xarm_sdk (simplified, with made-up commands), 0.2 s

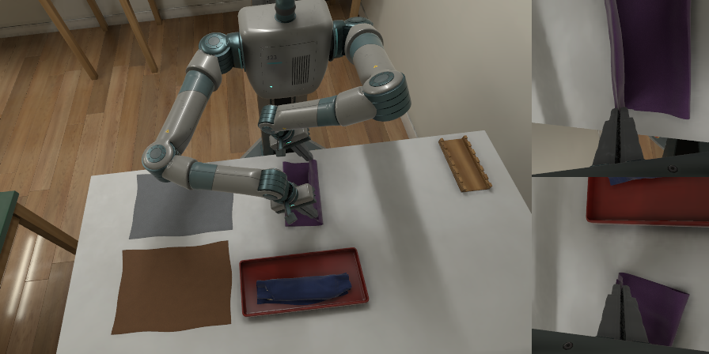R 599 12 930, 0 48 -88, -5 -88 -48, 3. L 375 35 930, 0 48 -88, -5 -87 -48, 3. Base. Camera 1036 -133 1934, -51 1 -86, 11 99 -6
right.set_servo_cartesian([599.0, 11.8, 929.9, -151.3, 1.3, -2.4])
right.set_gripper_position(17)
left.set_servo_cartesian([374.9, 35.2, 930.2, -151.2, 1.4, -2.4])
left.set_gripper_position(17)
base.move(0.0, 0.0, 0.0)

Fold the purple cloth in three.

right.set_servo_cartesian([598.4, -3.3, 924.1, -143.7, 1.5, -1.8])
right.set_gripper_position(0)
left.set_servo_cartesian([373.5, 18.5, 924.2, -143.9, 1.2, -1.8])
left.set_gripper_position(0)
base.move(0.0, -0.1, 0.0)
